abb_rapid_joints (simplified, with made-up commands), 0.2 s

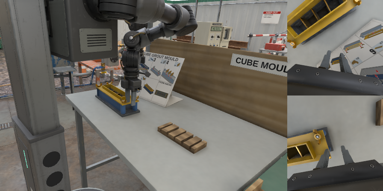R joints 85 -2 -123 129 -67 -24 46, 283 -77 907, 0 0 -100, -16 -99 0, 38. L joints 99 7 -122 103 -58 3 -48, 470 80 973, -1 0 -100, 80 61 0, 28. Torso joints 848. Base. Camera -307 -736 1277, 67 65 -36, 71 -71 4
T_ROB_R: MoveAbsJ [84.6,-1.6,-122.7,129.0,-66.8,-24.4,46.1], v10, fine, tool0;
T_ROB_R: g_MoveTo 37.9;
T_ROB_L: MoveAbsJ [99.4,6.9,-121.6,103.3,-58.4,2.7,-48.2], v10, fine, tool0;
T_ROB_L: g_MoveTo 27.8;
Set_torso [848.3];
Set_base [0.0,0.0,0.0];

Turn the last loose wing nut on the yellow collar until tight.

T_ROB_R: MoveAbsJ [83.4,-5.4,-123.9,132.7,-68.7,-27.1,53.9], v150, fine, tool0;
T_ROB_R: g_MoveTo 37.7;
T_ROB_L: MoveAbsJ [99.4,7.0,-121.6,103.5,-58.4,2.6,-48.2], v10, fine, tool0;
Set_base [-0.1,0.0,0.0];
